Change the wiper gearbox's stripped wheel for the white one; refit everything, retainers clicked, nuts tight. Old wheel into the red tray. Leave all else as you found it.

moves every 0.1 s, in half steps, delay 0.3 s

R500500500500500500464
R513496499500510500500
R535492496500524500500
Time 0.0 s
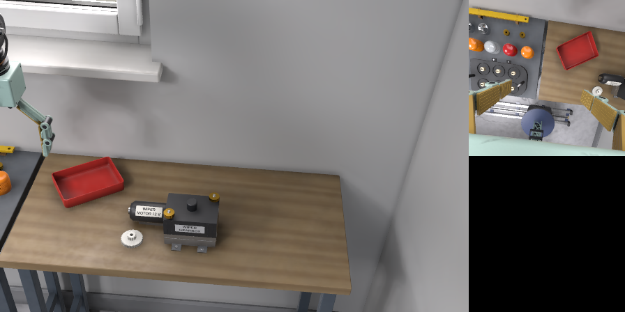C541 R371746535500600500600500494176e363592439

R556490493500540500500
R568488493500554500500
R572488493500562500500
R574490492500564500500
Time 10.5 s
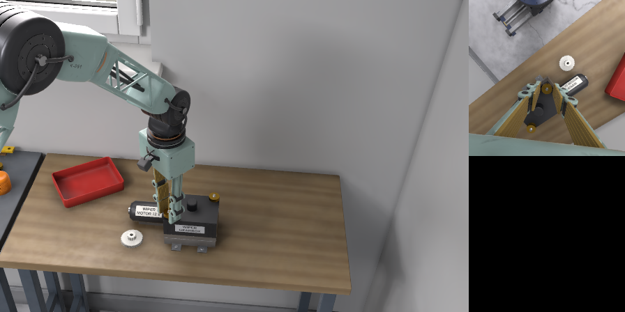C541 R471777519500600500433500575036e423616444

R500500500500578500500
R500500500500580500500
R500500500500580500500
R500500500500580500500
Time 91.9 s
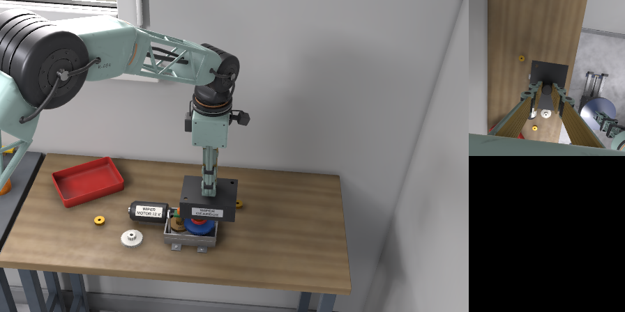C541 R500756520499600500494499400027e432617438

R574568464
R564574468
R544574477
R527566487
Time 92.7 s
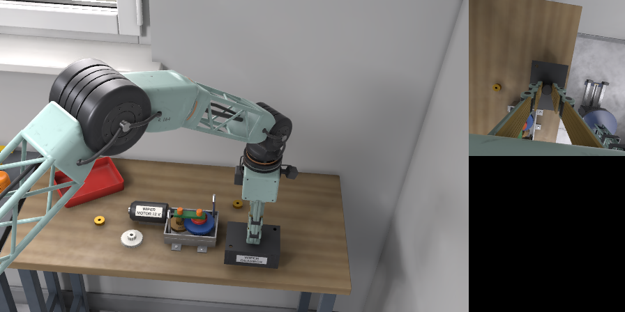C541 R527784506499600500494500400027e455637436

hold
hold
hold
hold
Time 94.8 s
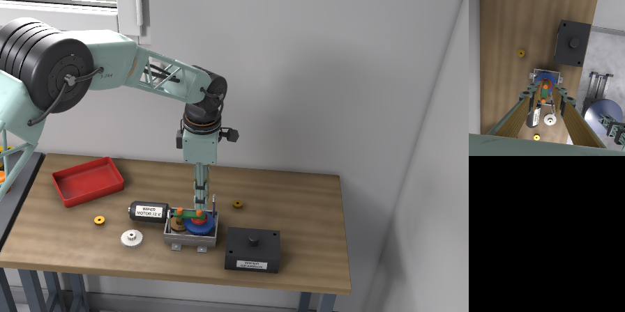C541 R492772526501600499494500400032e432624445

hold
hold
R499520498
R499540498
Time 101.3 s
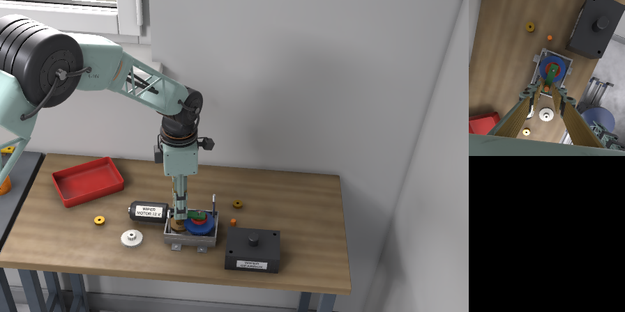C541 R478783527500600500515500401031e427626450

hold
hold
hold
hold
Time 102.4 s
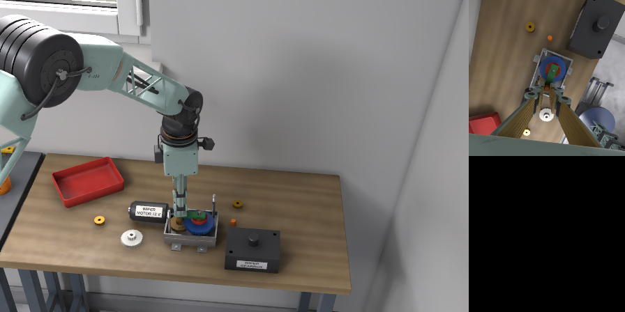C541 R478783527500600500515500401014e427626450

R483484547
R475506570
R469526582
R469544587
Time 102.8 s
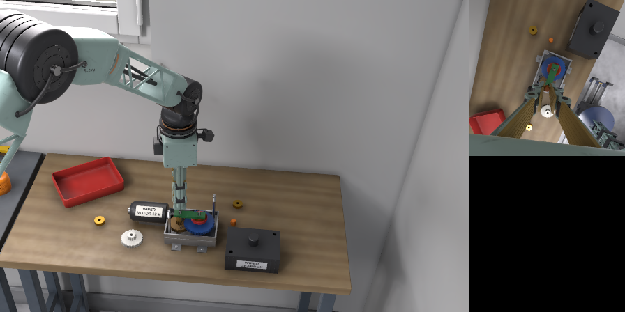C541 R477777529500600500515500401014e425623449

R469552582
R472562576
R476566567
R484566548
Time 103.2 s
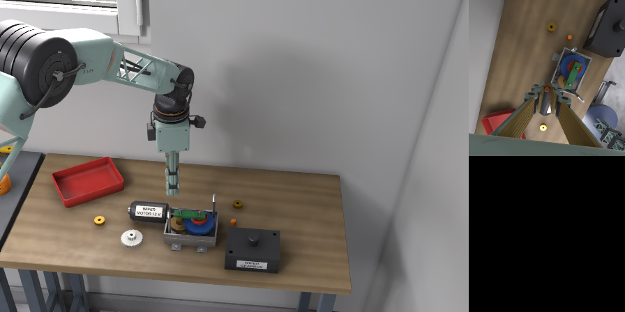C541 R471781546500600498515498401014e422634460

R491558528
R495544512
R499530503
R502516499
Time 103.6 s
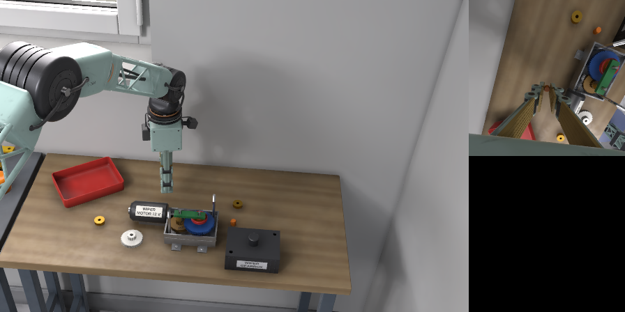C541 R466794560500600498515498401014e420650470

R502508499502500499517
R500502500500500500500
hold
hold
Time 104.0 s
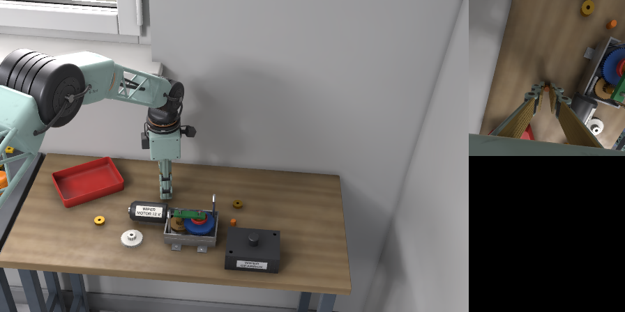C541 R465802561500600500515500401014e421654472

hold
hold
hold
hold
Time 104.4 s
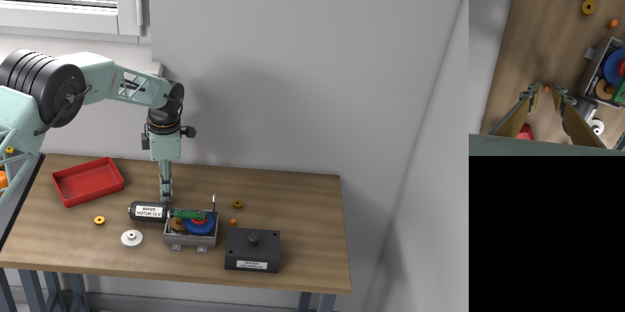C541 R465802561500600500515500401032e421654472

R500480500
R501456497500500500504
R509430483500504500500
R520420466500508500500
R532426443500512500500
R540440429498514501500
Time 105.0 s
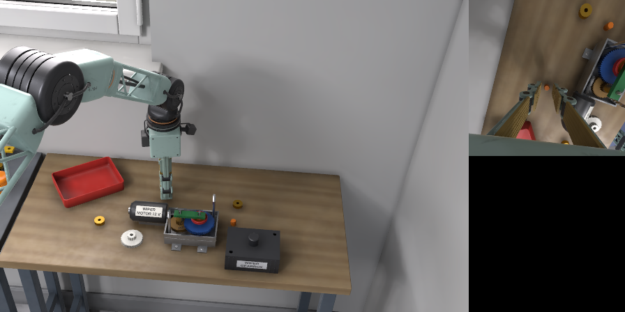C541 R465797561500600500515500401032e420651471

R547458418498514501500
R547470413498516501500
R547484413497516502500
R543498422497512502500
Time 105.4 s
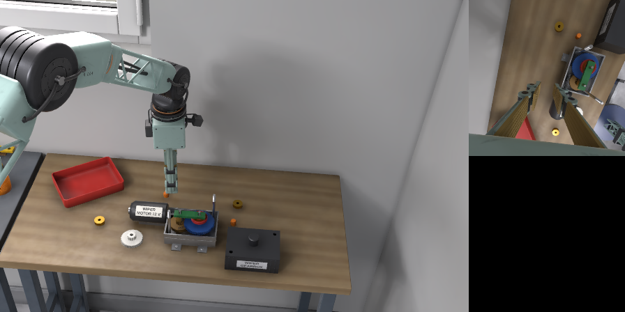C541 R470783552501600501508501400036e422636461

R533518442496508500500
R520528463
R507534484
R501530495497500499500
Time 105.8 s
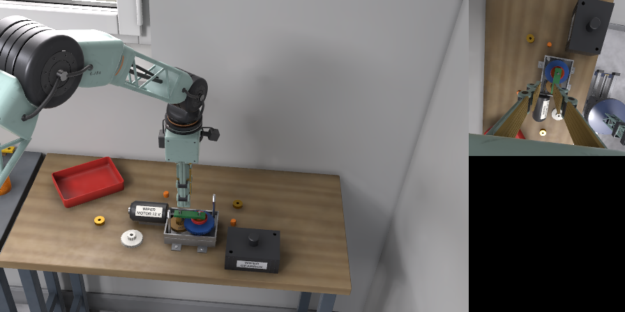C541 R482778532500600502496502400036e428626450

R500520500
R501510502
hold
R498500501
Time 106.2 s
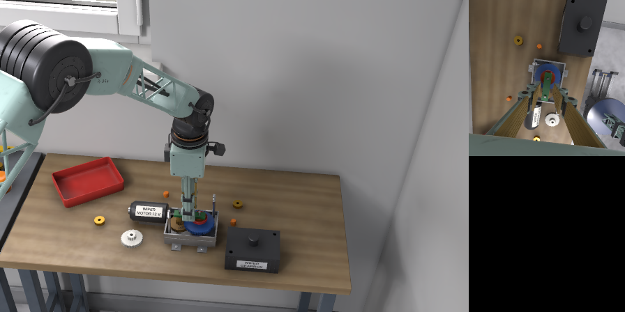C541 R484784526500600500494500400036e431628449

R498500501500500500464
R500500500
hold
hold
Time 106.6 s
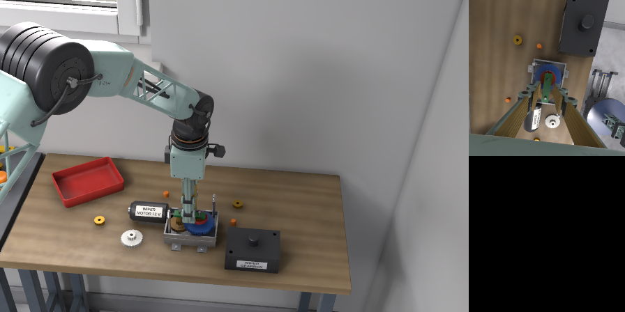C541 R484785527500600500494500400036e431629450

hold
hold
hold
hold
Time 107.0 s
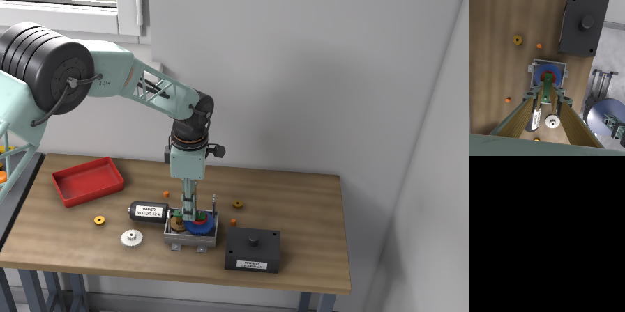C541 R484785527500600500494500400019e431629450

R500482500
R499462498
R494442494
R488436486
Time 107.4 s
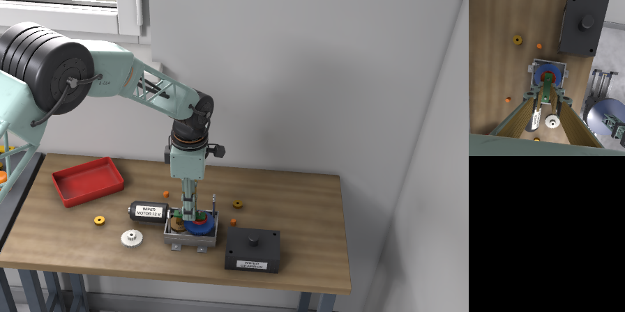C541 R484785527500600500494500400018e431629450

R470436464
R451448443
R437478426
R432508422
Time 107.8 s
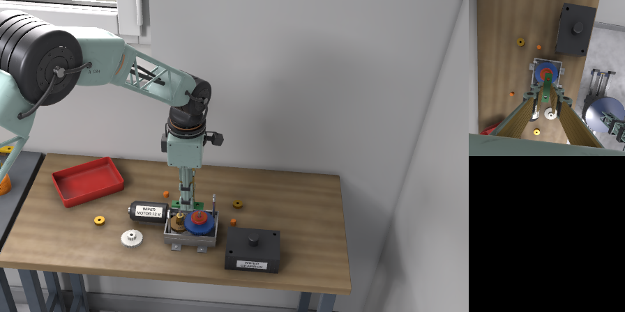C541 R482773524501600500494500400018e428622446

R435542427
R445566437
R463590456
R479600475
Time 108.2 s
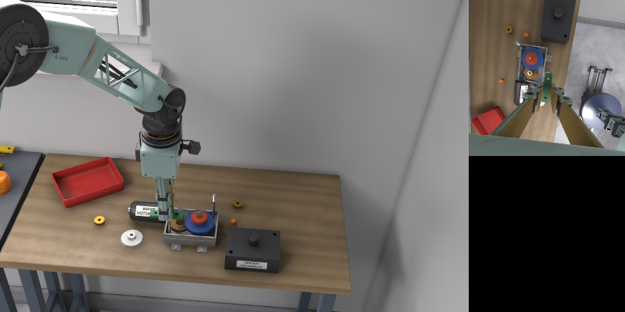C541 R469770509502600502494502400018e420607436

R491596489
R498580497
R500556500
R500538500
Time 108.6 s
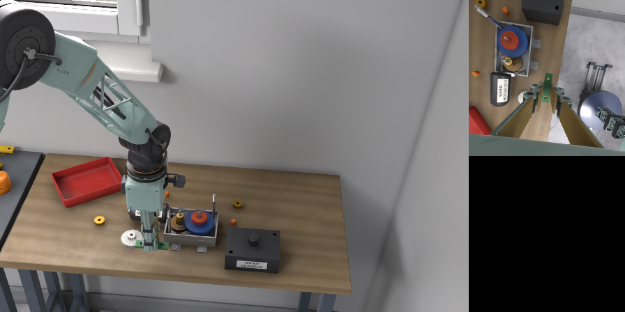C541 R461790500500600499494499400018e421610439

R500518500
R500506500502500499517
hold
hold
